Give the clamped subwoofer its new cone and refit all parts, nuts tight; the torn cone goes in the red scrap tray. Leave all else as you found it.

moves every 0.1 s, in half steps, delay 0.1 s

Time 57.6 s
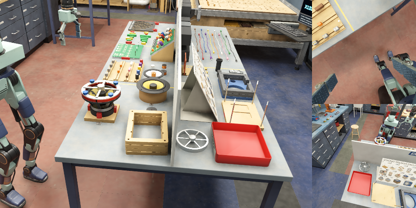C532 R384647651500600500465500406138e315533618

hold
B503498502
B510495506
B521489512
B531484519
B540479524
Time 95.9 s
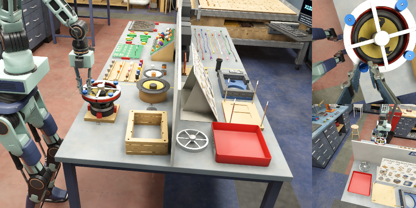C532 R423665544500600500600500502023e362532550

R496500499498388502500e492506473
R494500499498390502500
R493500497500390502500
R493500497500416502500
R493500497500462502500
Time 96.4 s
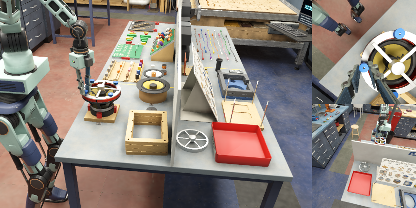C532 R424665545501600500557500582023e360533544

hold
hold
R493480497498502502500
R494462501498506502500
R505464515498526502500
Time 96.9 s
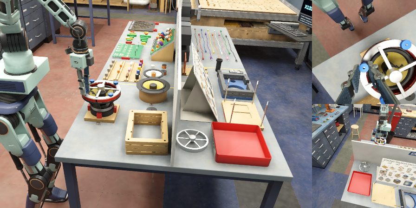C532 R424664545501600501532499595023e358533543

R526478533500552500500
R544488554500576500500
R551494567500592500500
R554498572500598498500
R557498574502604498500
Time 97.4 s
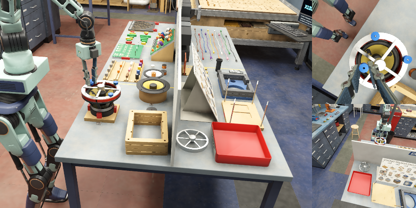C532 R431658555499600500576501565023e363532549

R557498576502604498500
R557500576502604498500
R557500576502604498500
R555498574502602498500
R554498572502600498500
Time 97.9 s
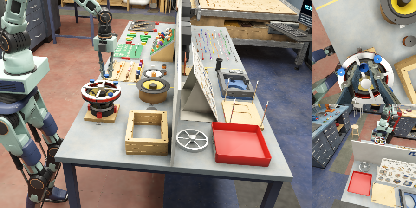C532 R447658575500600500596500473023e378536555

R551504569502596500500
R540524555502590500500
R531548540500590500500
R522570526500596498500
R514586519502602498500
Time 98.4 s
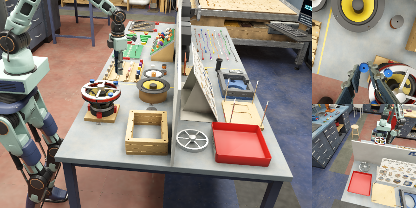C532 R459663592499600500540500408023e391543565

R508592510502604498500
R505590505500602500500
R503590503500602500500
R503586503500594498500
R502574502500562498500
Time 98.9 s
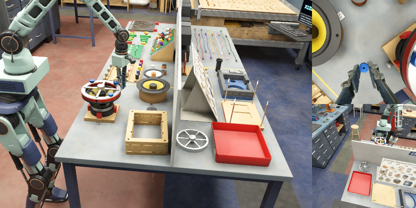C532 R461688595499600500447499415023e404553576

R502560500500530498500
R500542500500510498500
R500526500
R500512500
R500502500502500500500
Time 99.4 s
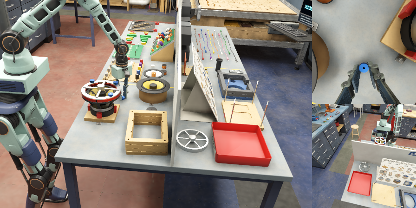C532 R461703595500600499424500435023e411561581

hold
hold
R500500500500500500516
hold
hold
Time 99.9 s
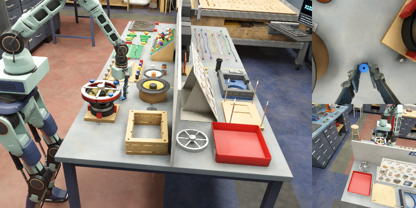C532 R461703595500600500424500435024e411561581

hold
R500498500
R498482500
R498462500500506500500
R498430500500528500500
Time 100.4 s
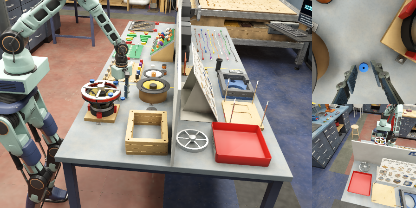C532 R461702595500600500424500435040e410560581

R498404500500550502500e449448501
R495382497500568502500e435440502
R489376494500574502500
R482380492500572502500
R475396487500566502500
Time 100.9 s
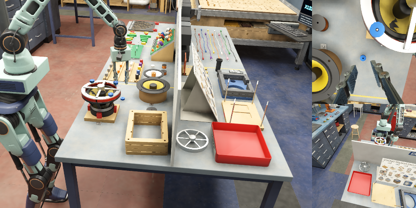C532 R460675594500600500403500478040e395545581

R460430478500558502500
R446466469500550502500
R423490455498556502500
R404500443498566502500
R400502442500566500500
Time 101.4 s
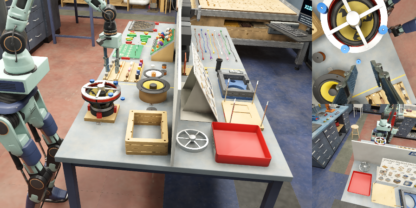C532 R447659587500600500406500533040e376535579

R409504446500562502500
R432506459500548502500
R458506474498530502500
R481504488498514502500
hold
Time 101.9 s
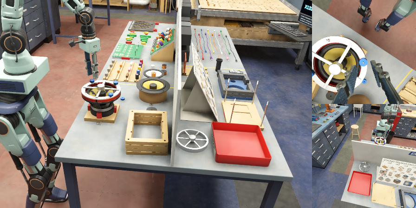C532 R427659575501600501431500573040e360529574

hold
hold
R502514500500502500496
R504528499500504500500
R502532498
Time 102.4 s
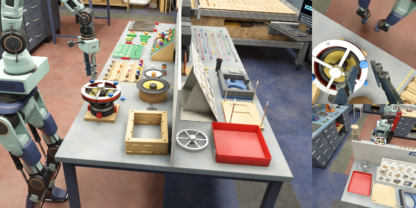C532 R426660574500600500434500575040e361530574

R500530498
R500518500
hold
hold
hold
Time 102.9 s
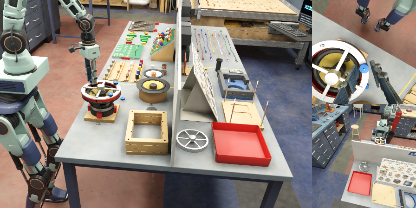C532 R426667574500600500436500576036e366531575

R500500500500500500481
hold
hold
hold
hold
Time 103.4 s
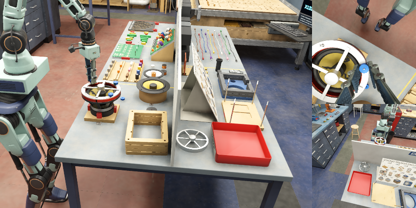C532 R426667574500600500435500576024e366531575

hold
R502500500500474500490
R502500500498428500500
R502498500498394498500
R500498500500384498500
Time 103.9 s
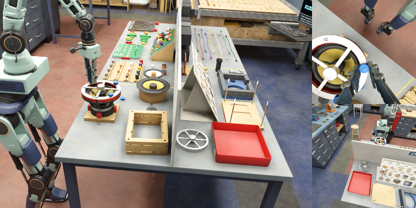C532 R426667574499600500419500558023e366531575

R500498500500382498500
R500498500500384498500
R500498500500384498500
R500498500500384498500
R500498498500384498500
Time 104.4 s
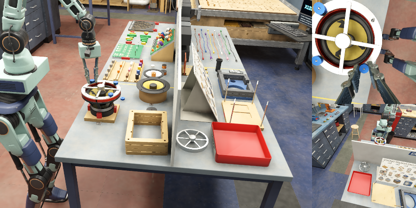C532 R426667574499600500411499454023e366531573

R500498498500384498500
R500498498500384498500
R500498498500384500500
R500498498500384500500
R500498498500384500500
